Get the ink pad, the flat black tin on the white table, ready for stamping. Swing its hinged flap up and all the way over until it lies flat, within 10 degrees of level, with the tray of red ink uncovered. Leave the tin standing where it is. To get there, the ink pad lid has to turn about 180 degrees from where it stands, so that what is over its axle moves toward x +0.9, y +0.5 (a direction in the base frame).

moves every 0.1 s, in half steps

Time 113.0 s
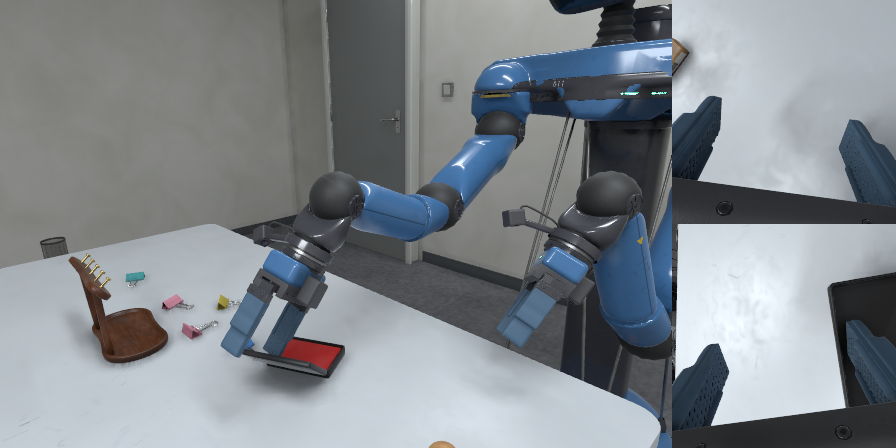C516 R470577374449579466532554578094e548549455 L557579383439577481527543586094e632599417

R492540483495500503500
R496534493
R499530498
R500520500
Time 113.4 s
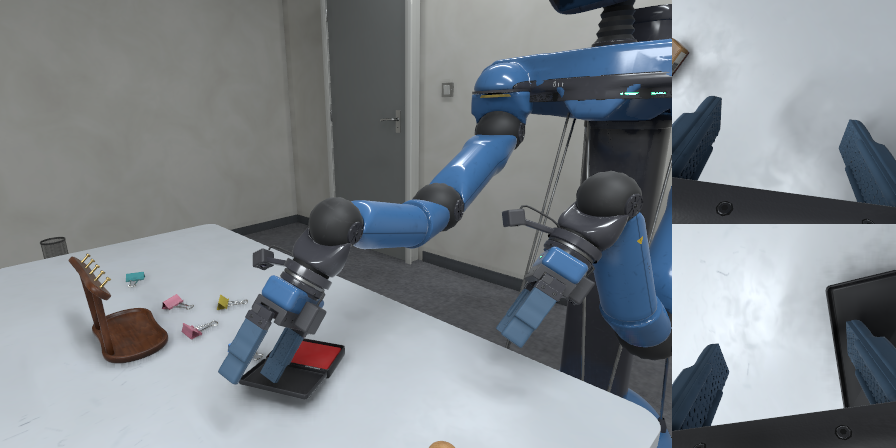C516 R469585372448578465531556577094e549550455 L557579383439577481527543586094e632599417

R501512502
R501506502
hold
hold
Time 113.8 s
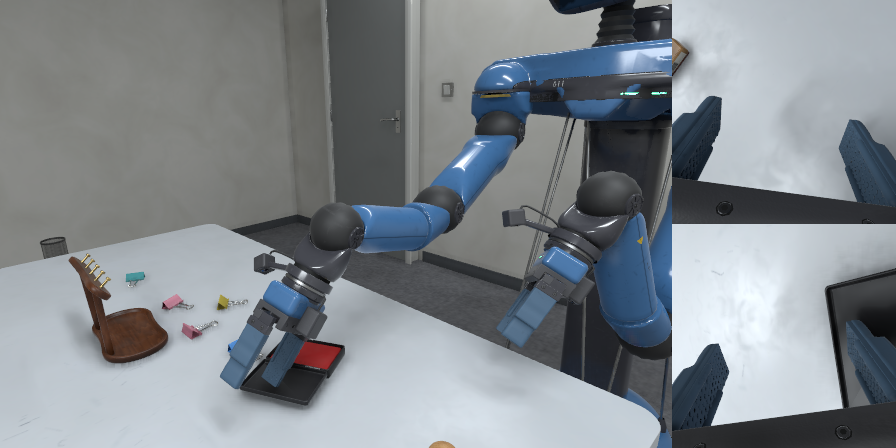C516 R469586373448578465531556577094e549551455 L557579383439577481527543586094e632599417

R507476506
R513450514
R522434525
R529426535
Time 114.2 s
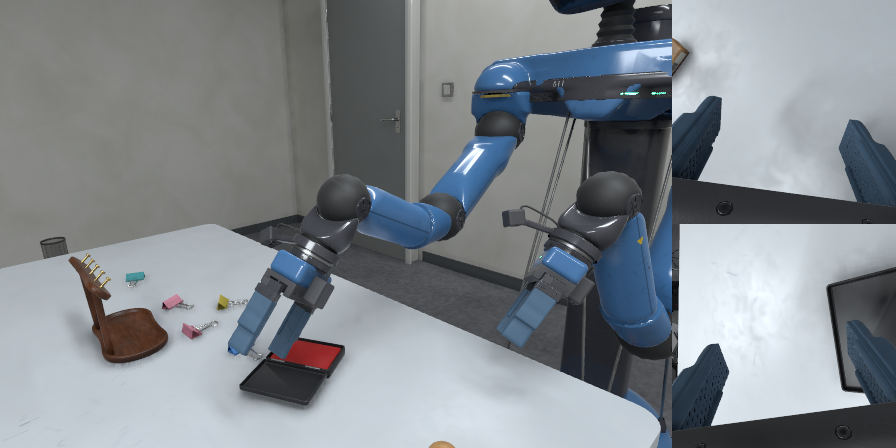C516 R473575377448578464531556577094e550555457 L557579383439577481527543586094e632599417

R538426542
R541434545
R538448540
R530462534
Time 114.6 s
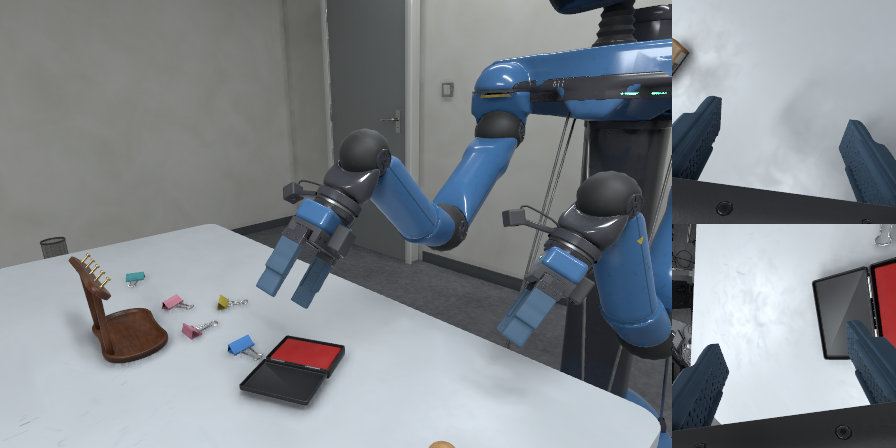C516 R481561386448577464531556577094e552561459 L557579383439577481527543586094e632599417

R517480520
hold
hold
hold
